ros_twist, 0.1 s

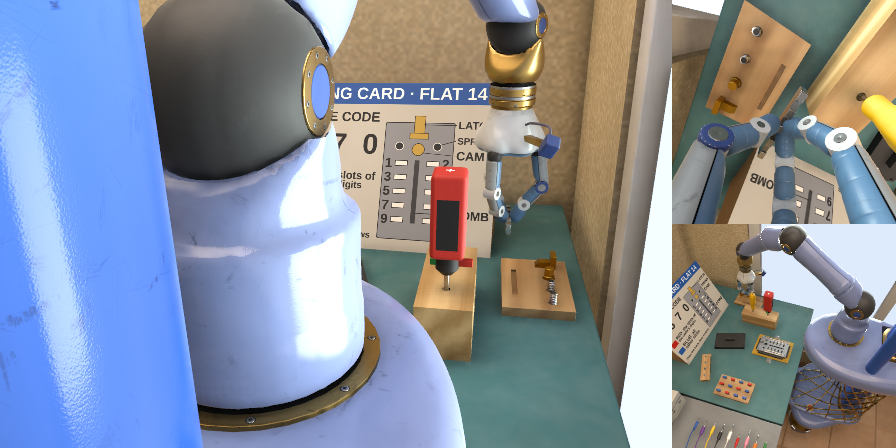R 589 -167 887, 1 0 -100, -1 100 0, 2, tips 0 -13 147, 6 4 146, -6 4 146. Base. Camera -268 -141 1197, 90 23 -36, 23 -97 -4

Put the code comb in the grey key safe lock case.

twist: {linear: {x: -0.038, y: 0.069, z: 0.230}, angular: {x: 0.00, y: 0.00, z: 0.00}}
gripper: {position: 0.000}
thumb: {thumb_x: 0.000, thumb_y: 0.000, thumb_z: 0.000}
index: {index_x: 0.000, index_y: 0.000, index_z: 0.000}
middle: {middle_x: 0.000, middle_y: 0.000, middle_z: 0.000}
cmd_vel: {linear: {x: 0.000, y: 0.000}, angular: {z: 0.00}}
